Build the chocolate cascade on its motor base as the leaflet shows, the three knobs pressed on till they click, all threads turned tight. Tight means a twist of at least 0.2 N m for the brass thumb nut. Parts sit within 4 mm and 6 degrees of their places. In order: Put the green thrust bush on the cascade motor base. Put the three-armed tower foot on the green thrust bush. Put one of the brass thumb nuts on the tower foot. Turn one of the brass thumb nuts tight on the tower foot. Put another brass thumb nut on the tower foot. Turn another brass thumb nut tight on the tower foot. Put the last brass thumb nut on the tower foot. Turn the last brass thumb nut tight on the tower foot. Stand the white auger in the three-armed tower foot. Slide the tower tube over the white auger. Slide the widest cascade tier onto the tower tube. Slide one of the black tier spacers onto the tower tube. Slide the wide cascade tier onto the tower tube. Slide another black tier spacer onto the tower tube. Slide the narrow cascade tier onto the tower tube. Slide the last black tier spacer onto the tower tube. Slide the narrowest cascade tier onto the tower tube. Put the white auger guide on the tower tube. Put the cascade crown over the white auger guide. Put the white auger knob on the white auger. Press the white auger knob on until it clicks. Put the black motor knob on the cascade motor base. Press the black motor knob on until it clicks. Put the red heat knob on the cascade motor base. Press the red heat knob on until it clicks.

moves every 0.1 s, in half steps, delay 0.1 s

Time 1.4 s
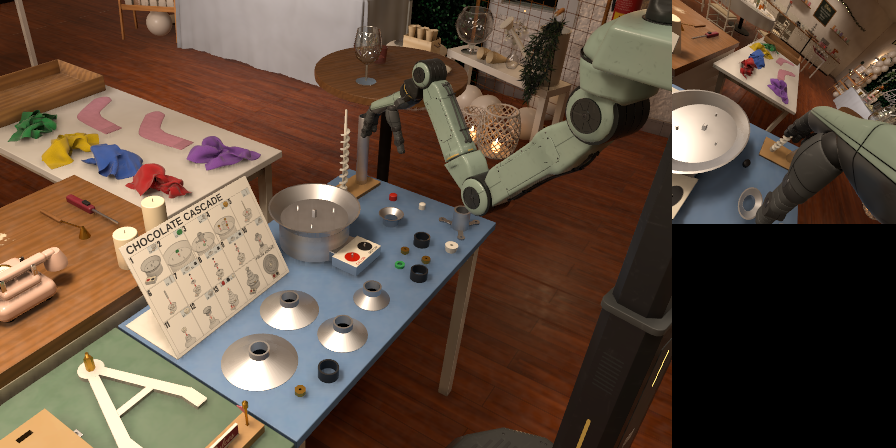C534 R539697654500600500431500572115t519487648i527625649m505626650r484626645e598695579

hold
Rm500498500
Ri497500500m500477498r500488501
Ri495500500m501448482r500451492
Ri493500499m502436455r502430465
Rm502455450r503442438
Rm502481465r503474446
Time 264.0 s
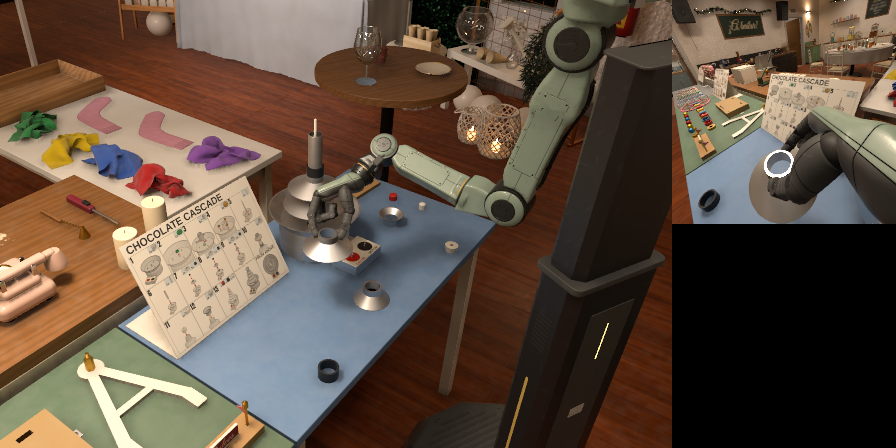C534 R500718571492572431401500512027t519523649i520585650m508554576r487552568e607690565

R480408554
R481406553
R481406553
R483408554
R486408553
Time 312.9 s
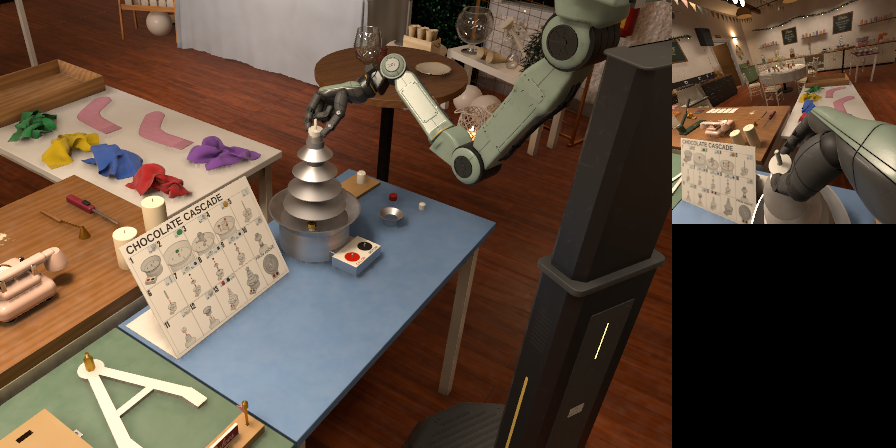C534 R492680635457569442419497558017t517530648i520579650m508554575r487552567e592680593

R500506500498500503500
R502506501495500504500
R501506503
R499504502497500501500
hold
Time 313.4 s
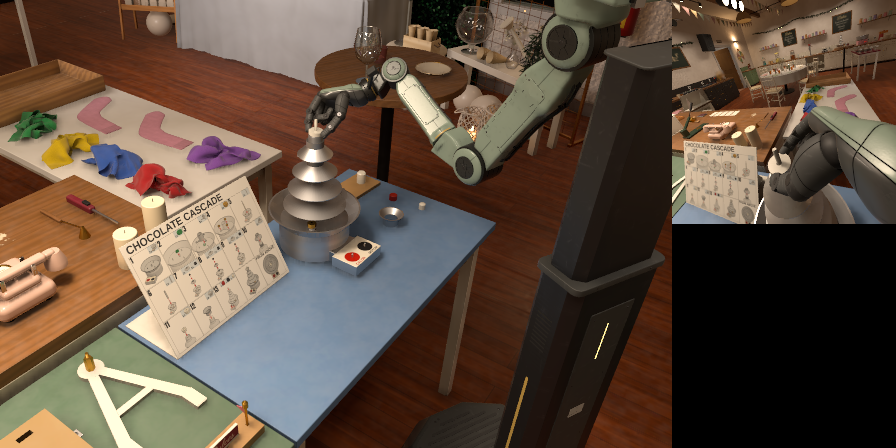C534 R492682636455567440419497558017t519530648i522579650m508554576r487552567e593680592

hold
Rt501511498i501489497
Rt500501500i500499500
Rt500499500i500501500
hold
Rt500499500
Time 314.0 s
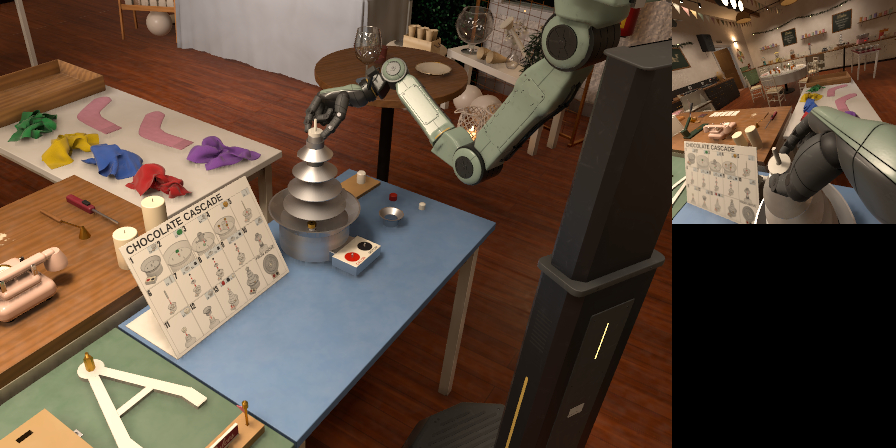C534 R492682636455566440419497558020t519528649i521581650m508554575r487552567e593680592

Ri500501500
Rt500496500i500504500
Rt500492500i499510500m500499506r500498505
Rt500490500i498512500m500499507r500496508
Rt501490500i499512500m500500507r500497508
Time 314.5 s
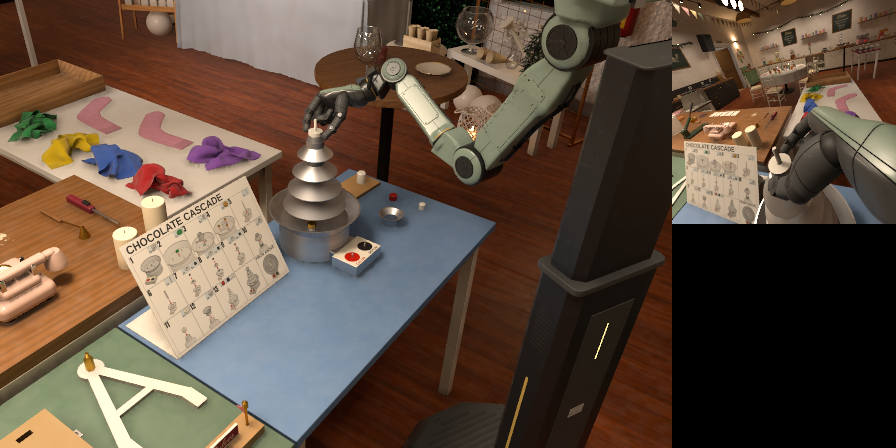C534 R492682636455566440419497558032t519521649i520590650m508553580r487550572e593680592

Rt500490500i499510500m499500507r500499507
Rt501489500i500510500m499500506
Rt500489500i500511500m500499505r500500503
Rt500489500i500511500
Rt500489500i500511500
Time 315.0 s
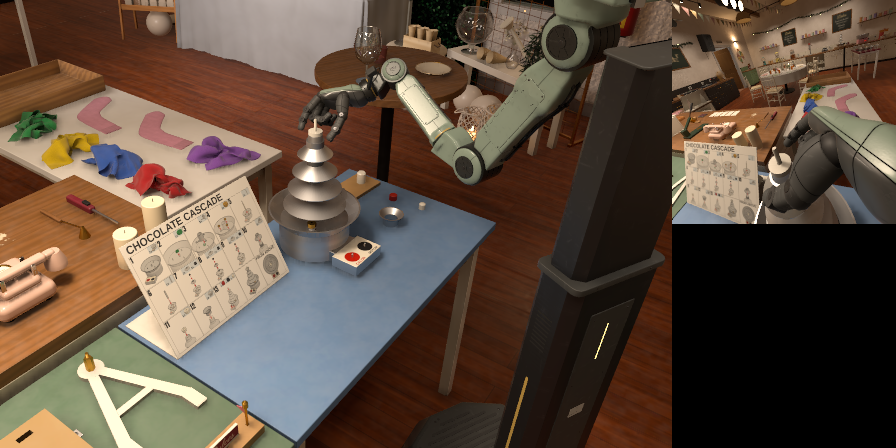C534 R492682636455566440419497558054t520506649i520606650m508552589r487548579e593680592

hold
hold
Ri500501500
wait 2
R503496502
R509488511
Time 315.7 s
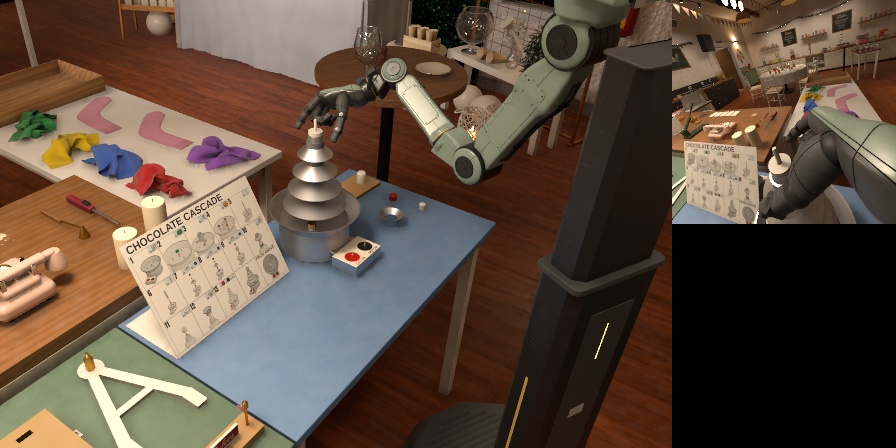C534 R492682636455566440419497558068t520496649i520616650m508552589r487548579e593680592

R515482517
R516484518
R521500519503500499500
R529526518505500496500
R541550518507500493500
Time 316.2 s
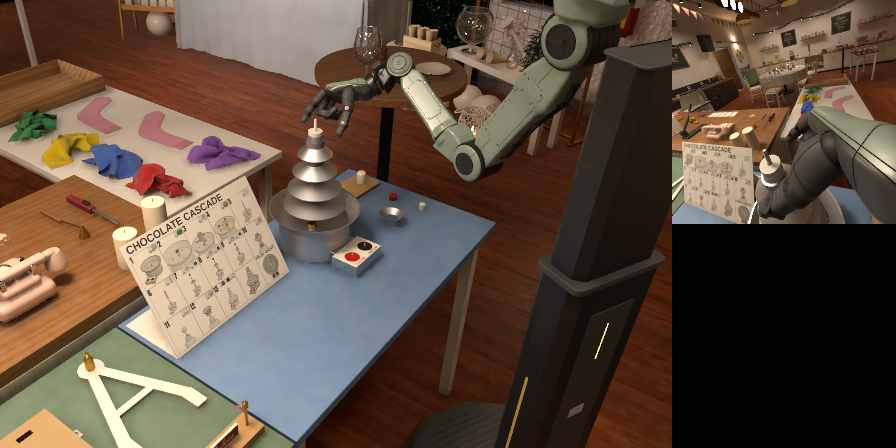C534 R497681641456568442419497558068t520496649i520616650m508552589r487548579e595680595

R551564521510500492500
R558572525511500491500
R560576526512500489500
R560576526515500489500
R559578523516502487500
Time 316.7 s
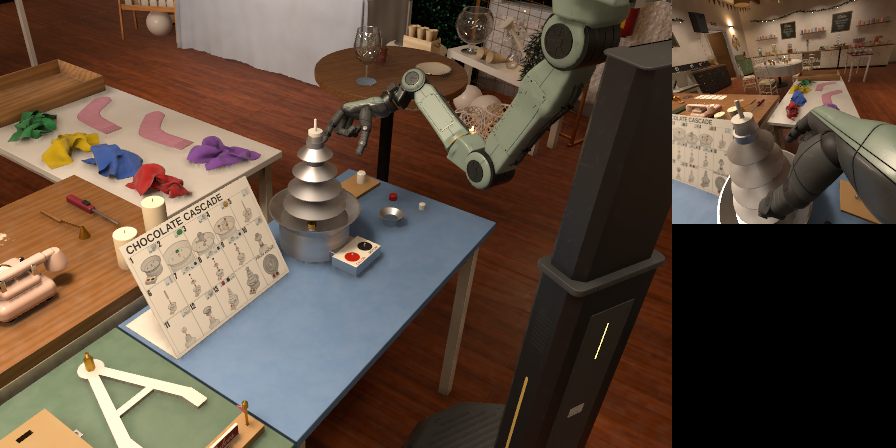C534 R513701648462578450418498558068t520496649i520616650m508552589r487548579e602684590

R559576521517502485500
R557576519520500485500
R556578521520500485500
R555578523520502485500
R555580523518502484500
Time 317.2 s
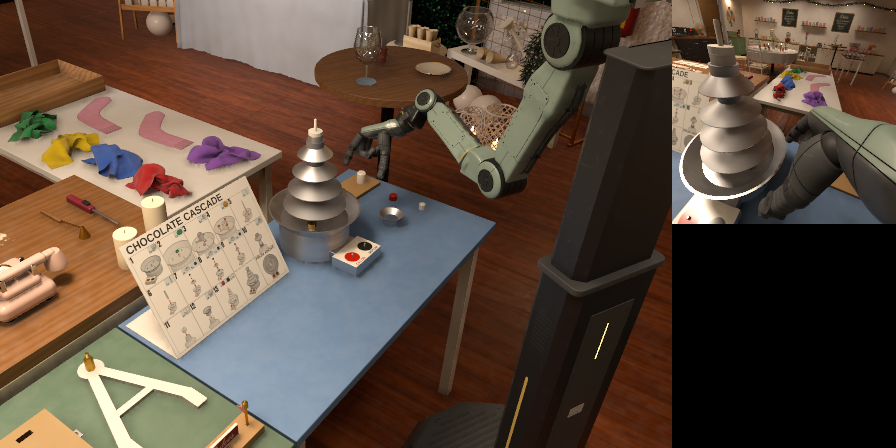C534 R528721654472588463419498558068t520496649i520616650m508552589r487548579e607686585

R555580523517500485500
R556580524516500487500
R555578526515502489500
R554576524515502489500
R549570521512500489500
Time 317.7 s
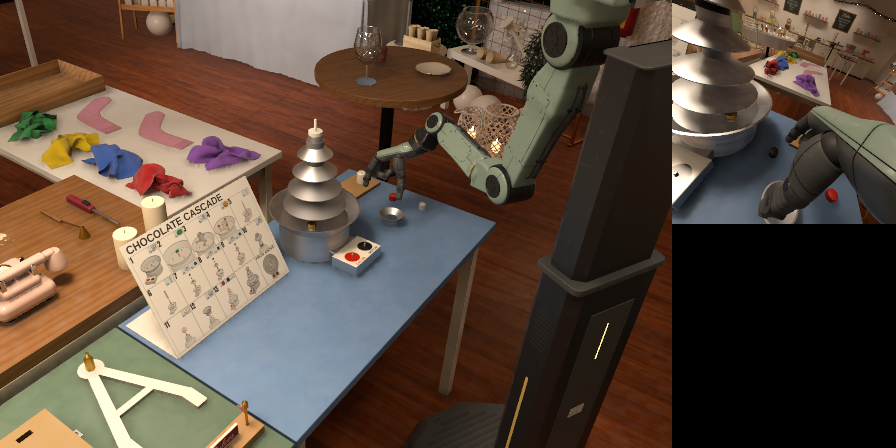C534 R545746662483596478419499559068t520496649i520616650m508552589r487548579e612688580

R539558517510500492500
R524544511506500495500
R513528506
R505510503503502499500
hold
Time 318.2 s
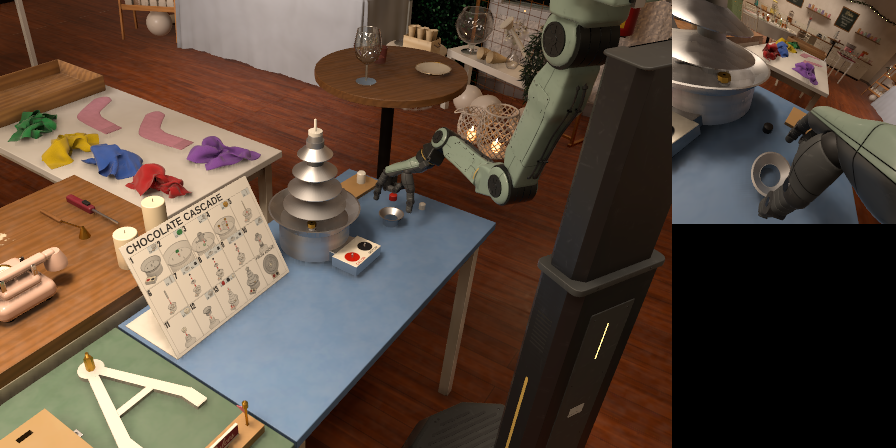C534 R551756665487598482419500559068t520496649i520616650m508552589r487548579e613688581

hold
hold
hold
hold
R497500501
hold
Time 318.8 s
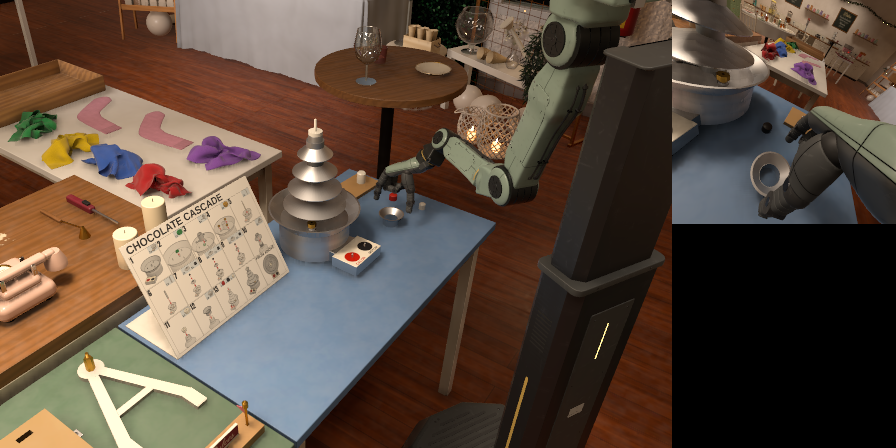C534 R551756665487598483420500559068t520496649i520616650m508552589r487548579e614688580

R500500500
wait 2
R499518497t500503500i500498500
R501536496t500505500i500496500
R499546494
R498548496501500498500i500499500
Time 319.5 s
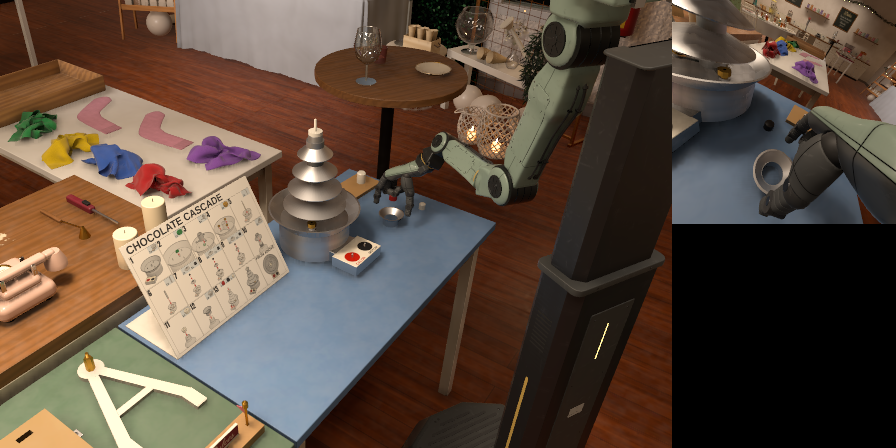C534 R551761665487598483420500559063t520500649i520612650m508552589r487548579e613688581

R498544496t500508501i500492501m500500498r500500498
R499534497t499500500i500501500m500501500r500500501
R499520497500500500500t500506500i500495500m500500499r500500499
Rt500497499i500503499m500500501r500500501
Rt500503500i500498500
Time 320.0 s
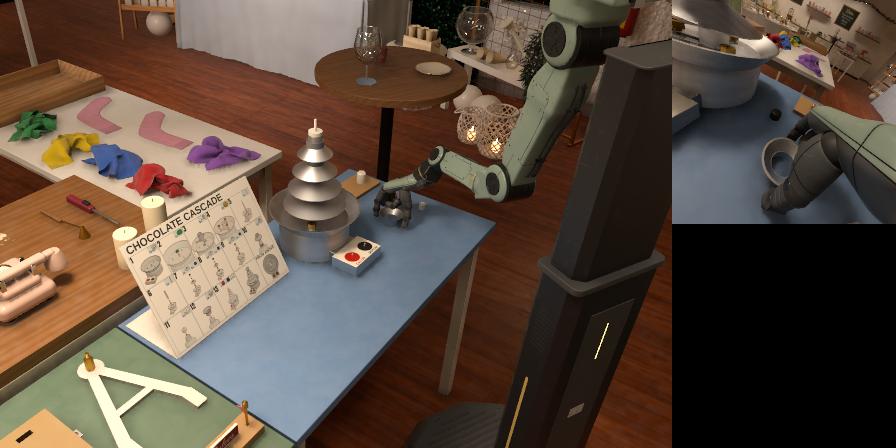C534 R551770664488598483419500559055t520506649i520608651m508552588r487548579e612688583

Rt500496500i500503500
Rt500501500i500499500
Rt500504500i500498500
Rt500504500
Rt500504500i500497500
Rt500503500
Rt500503500i500497500
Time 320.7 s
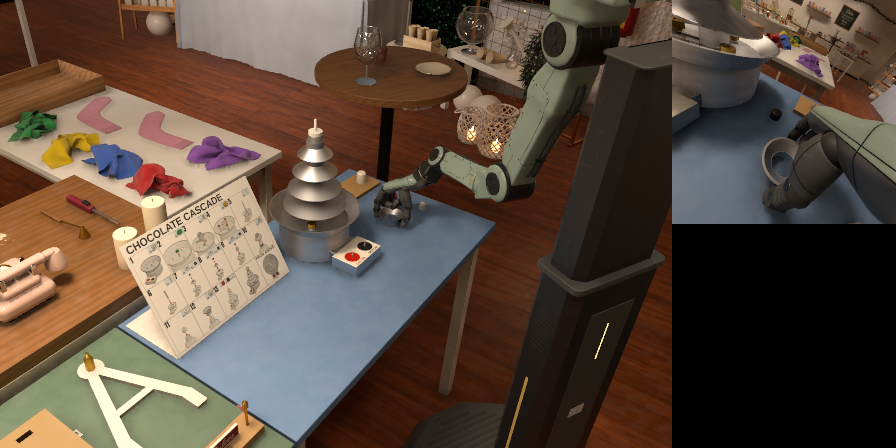C534 R551770664488598483419500559051t520509649i520605650m508552589r487548579e612688583

Rt500503500i500497500
Rt500503500
Rt500503500i500497500
Rt500503500i500497500
Rt500504500i500497500
Rt500504500i500497500
Rt500504500i500497500
Rt500504500i500496500
Rt500501500i500498500
Rt500508499i500492499m500500498r500500498
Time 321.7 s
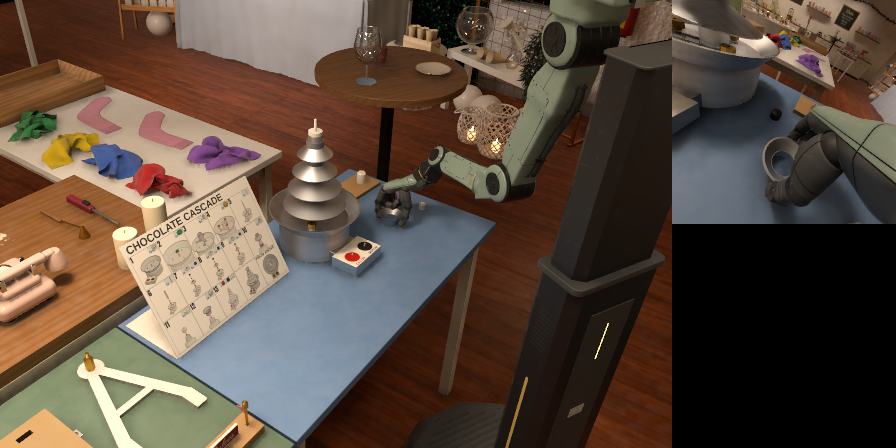C534 R551770664488598483419500559038t520517649i520597650m508552589r487548579e612688583

Rt501514498i501486498m500500496r500500496
Rt501516498i501485499
Rt501517498i502484499m500500496r500500496
Rm500500496r500500497
Rm500500496r500500497
Rm500500496r500501497
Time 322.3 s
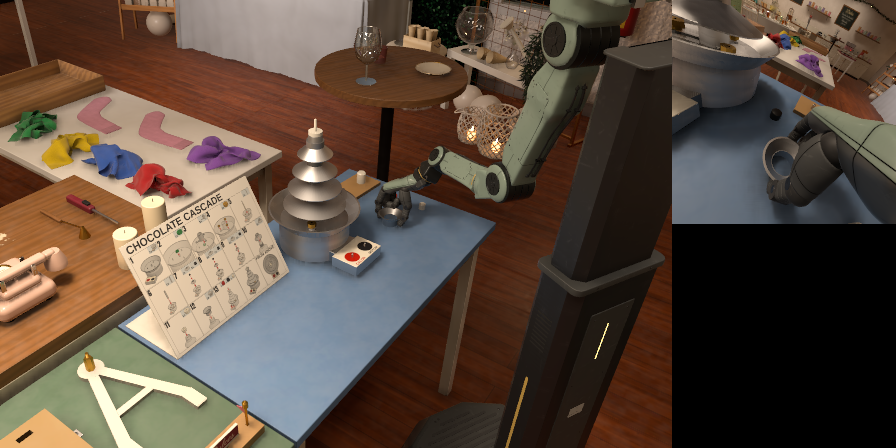C534 R551770664488598483419500559034t519520648i520594650m508552582r487548573e612688583

hold
R500496500m500500496r500501497
R500484500
R498470499m500501497r500501497
R489452495
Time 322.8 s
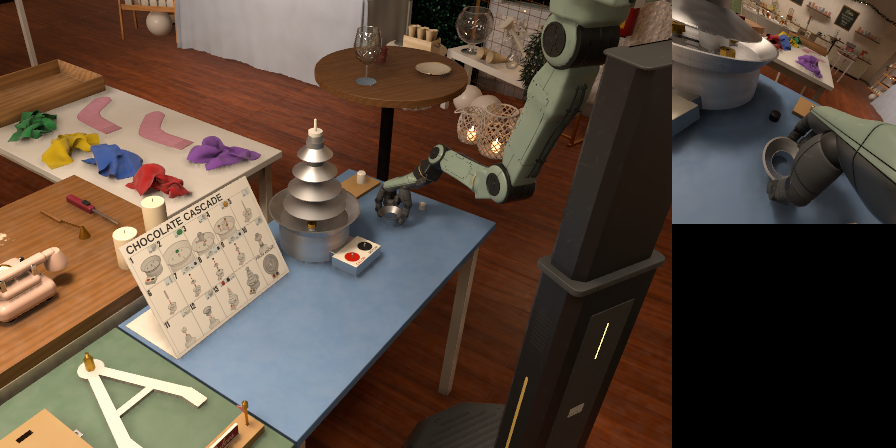C534 R551768664488598484419500559034t519520648i520594650m508553577r487550569e613688582

R478434490
R464418485t502516498m500501500r500501499
R456410482
R453406480
R453406480
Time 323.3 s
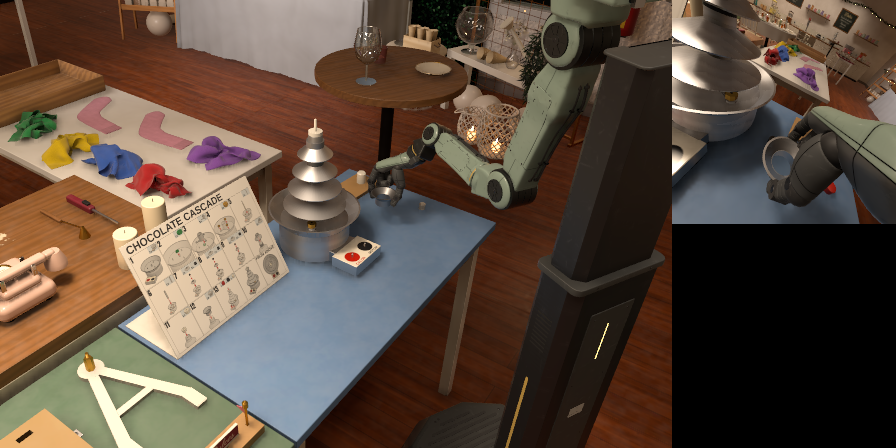C534 R541745660488598484420500559035t520520648i520595650m508554576r487551567e612689577

R452406482
R452406482
R453406480
R453406480
R455402481497498501500
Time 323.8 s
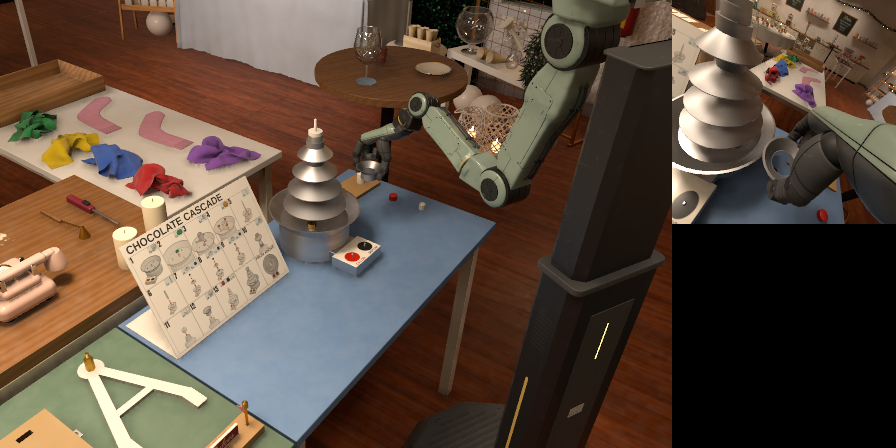C534 R528719654488598484420500559035t520520648i520595650m508554576r487551567e606688580

R458402483
R460402485
R459402482
R460402480
R460402480
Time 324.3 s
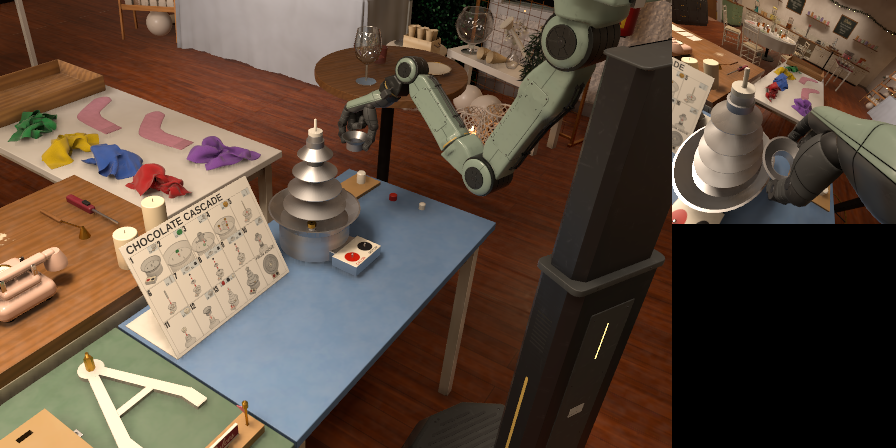C534 R518694649488598483419500559035t520520648i520595650m508554576r487551567e598684586

R457404478
R454406476497500501500
R445412470
R439422466
R435438460
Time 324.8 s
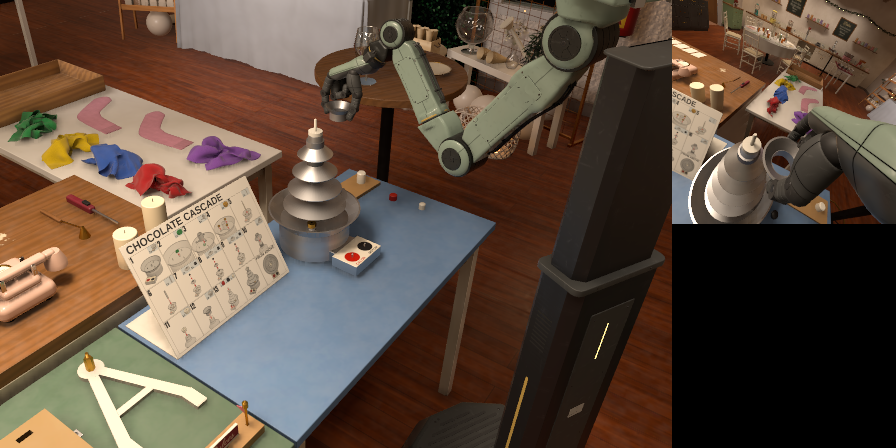C534 R505669642488598482419501559035t520520648i520595650m508554576r487551567e584676595

R436460459
R449488465499500502500
R467512477
R485534490
R497548498
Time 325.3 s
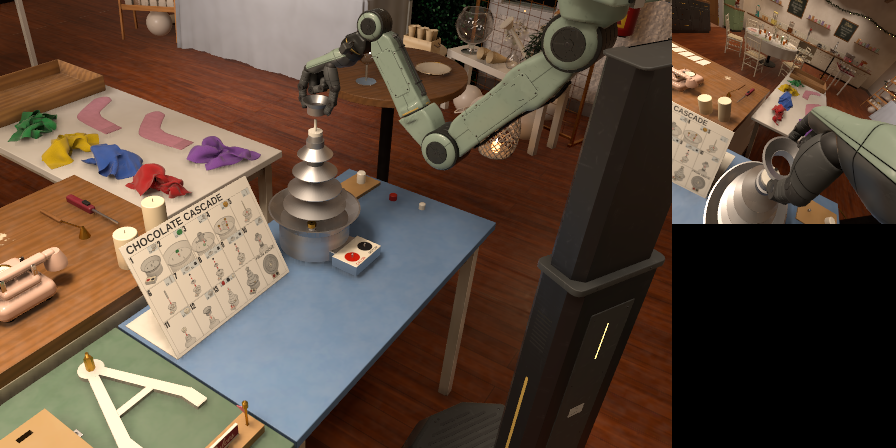C534 R491664634488598482419501559035t520520648i520595650m508554576r487551567e573670594

R500550500
R500540500
R500522500
hold
R502500501
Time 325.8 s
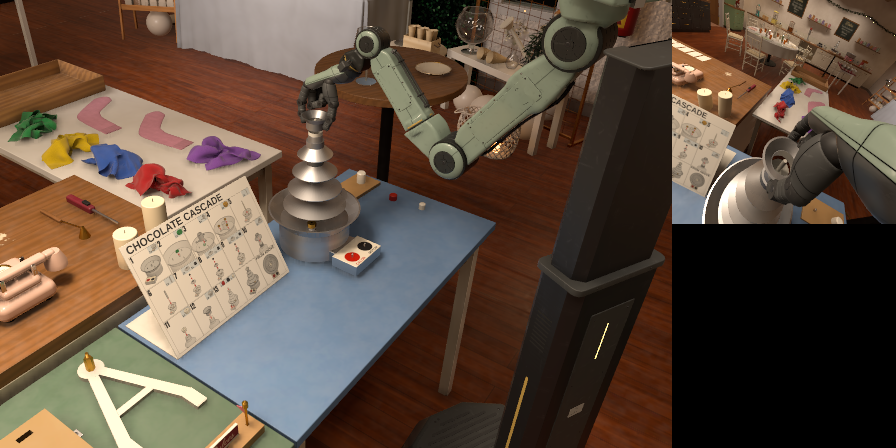C534 R491674634487597482419501559035t520520648i520595650m508554576r487551567e577675590

hold
hold
Rt503516498i501485498
R500502500
R500506500497500501500
R501510498
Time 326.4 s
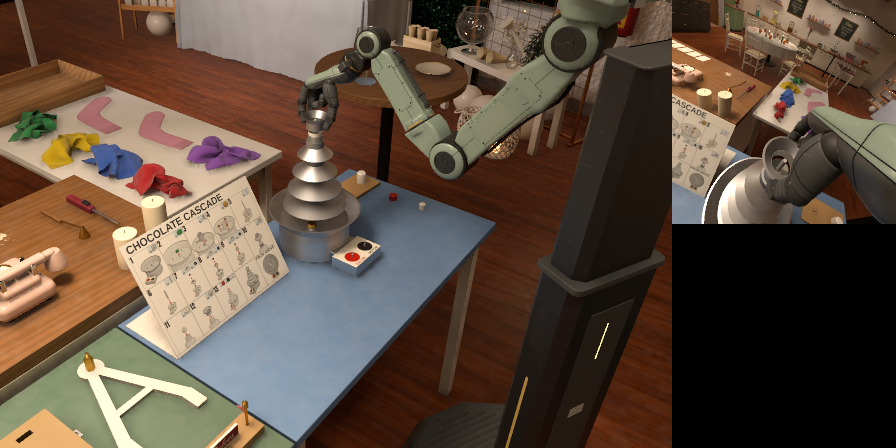C534 R491675634487597481419501559034t521520648i520594649m508554576r487551567e578675590

R502510501
R502510501
R500510500
R501510498
R501510498
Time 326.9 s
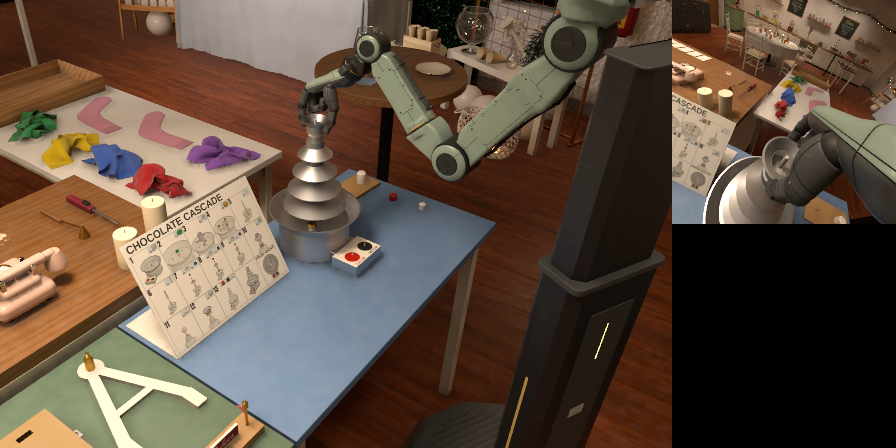C534 R491678634487597480419501559034t521521648i520594649m508554576r487551567e579676589

R500510500t500516498
R500510500
R500508500
hold
hold
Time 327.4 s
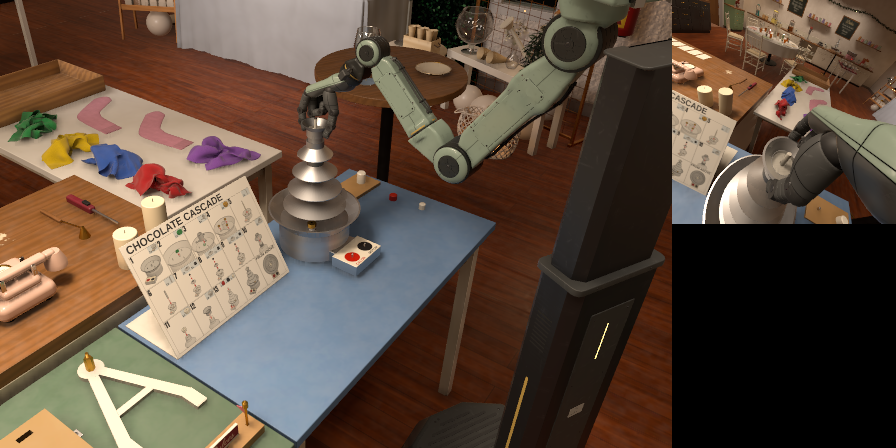C534 R491680634487597480419501559034t520521648i520594649m508554576r487551567e580677588

hold
hold
R500504500
R500512500
R500514500
R500512500
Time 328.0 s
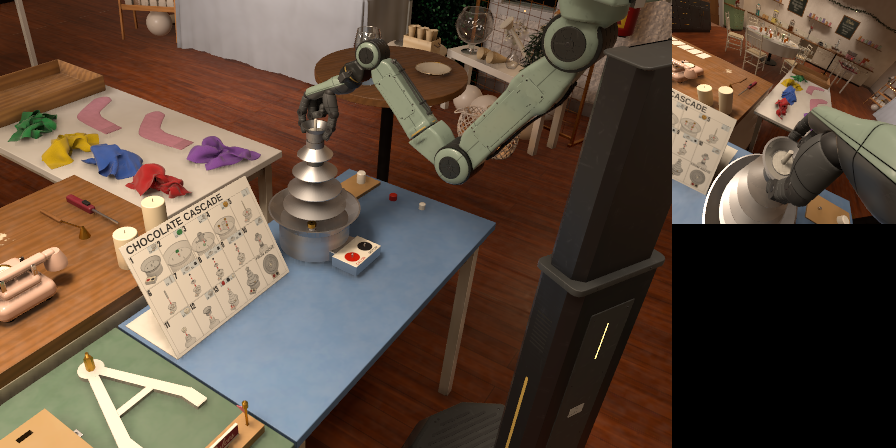C534 R491682634487597480419501559034t520521648i520594649m508554576r487551567e580677588

R500508500
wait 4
Rt501512499i501489500
Rt500504500i500496500
Rt500499500i500499500
Ri500499500
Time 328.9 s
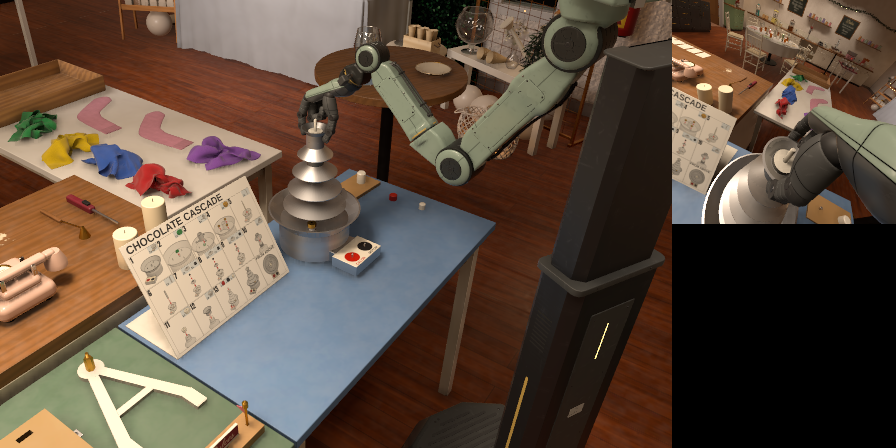C534 R491683634487597480419501559036t520520648i520595650m508554576r487551567e581678587

Ri501500500
Rt500501500i500501500
Rt500498500i500502500
Rt500493500i500506500m500499504r500499504
Rt500487500i500511500m500500507r500498506
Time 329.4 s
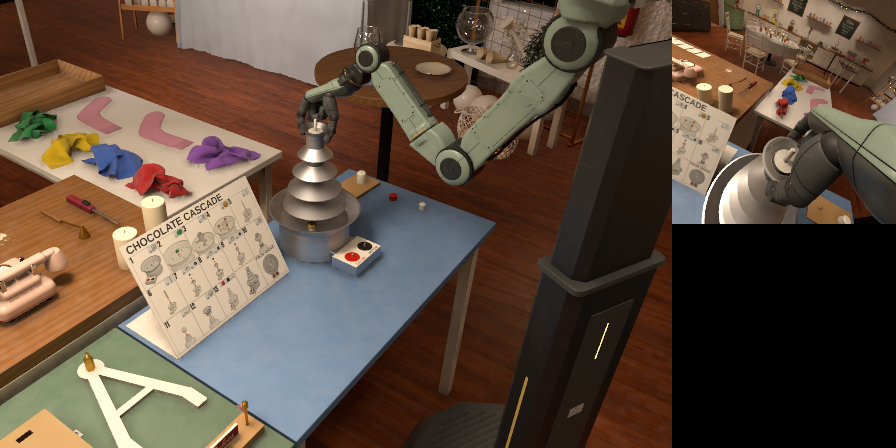C534 R491683634487597480419501559041t520516648i520598649m508554576r487551567e581678587

Rt499486500i499512500m500500507r500499506
Rm500500507r500499507
Rm500499506r500499506
Rm500499505r500499505
hold
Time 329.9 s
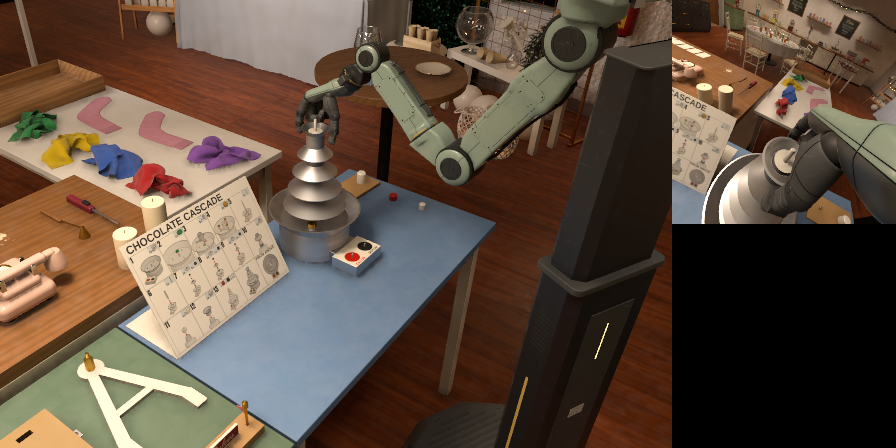C534 R491683634487597480419501559061t519502648i519611650m508553587r487549577e581678587

hold
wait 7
R500498500
R500486500
R500472500
R500462500
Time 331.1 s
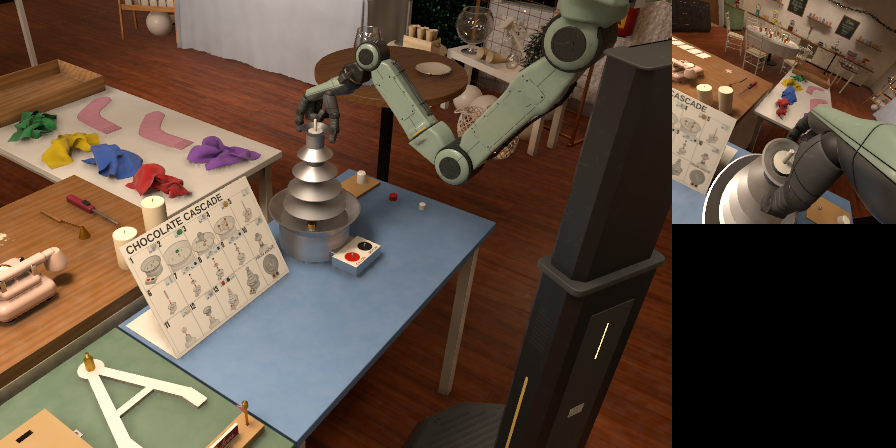C534 R491681634487597480419501559061t519501648i519611650m508553589r487549579e581677588

R500460500
R500466500
R500472500
R500482500
hold
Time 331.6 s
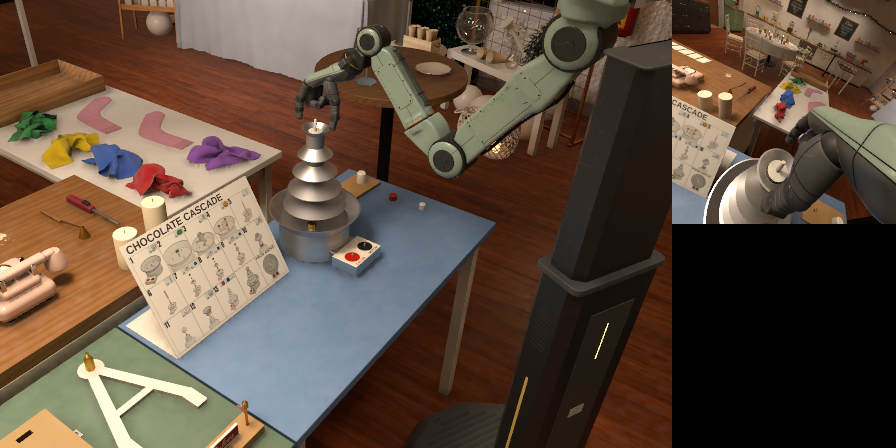C534 R491672634487597481419501559061t519501648i519611650m508553589r487549579e577674591

hold
R510496517t500504500i500496500
R524494536504500498500t500507500i500493500
R541502557505500496500t500510500i500490500
R556514570506500495500t500511500i500490500
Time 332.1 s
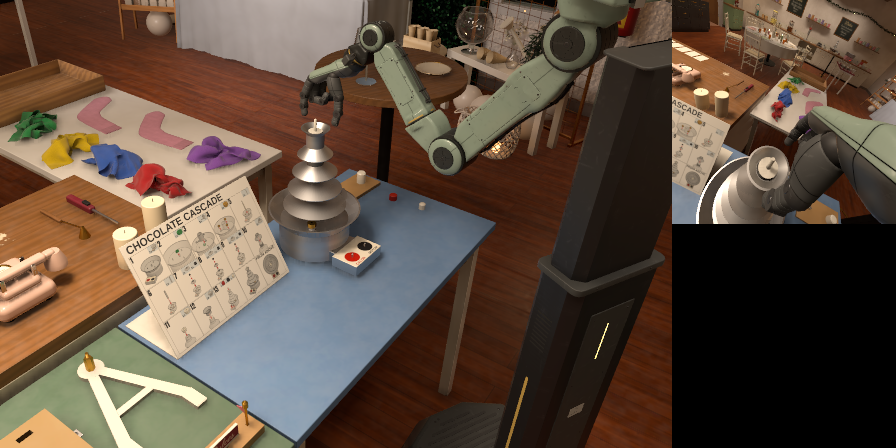C534 R496672641488598483419501559051t519508648i519604650m508553589r487549579e578673594

R565534568508500496500t500511500i500489500
R569552559508500496500t500510500i500494500
R568568546506500495500t500503500i500495500
R566576535506500495500t500502500i500496500
R564584527507500497500t500499500i500499500
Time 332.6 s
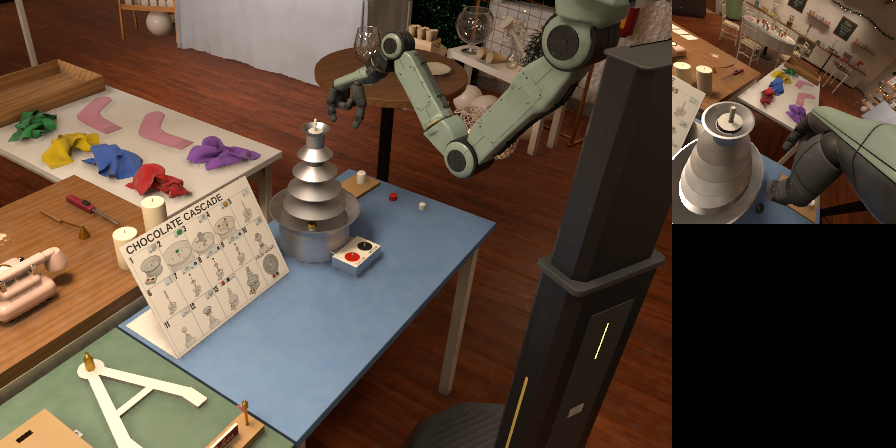C534 R515687656493599488419501559034t519519648i519592650m508553589r487549579e591679594

R565586522507500497500t501506500i501494500m500500499r500500499
R566586523505500496500t500501500i500499500m500500501r500500501
R568582525505500496500t500503500i500497500m499500500r499500500
R569580527t500499500i500501500m500500501r500500501
R570578528504502498500i500501500
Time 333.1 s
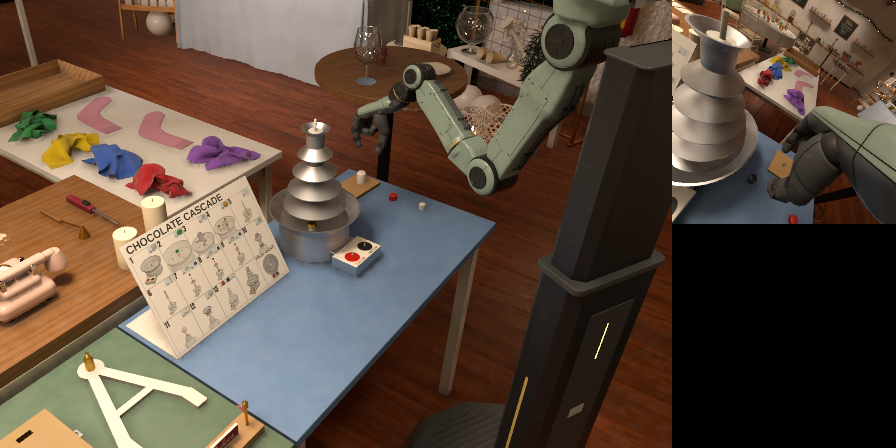C534 R531708663495600492419501559030t519522648i520589650m508553589r486549580e602685587

R572576532505502496500
R574574533505500496500
R573572535504500498500
R575572536504500498500
R575570539504500498500
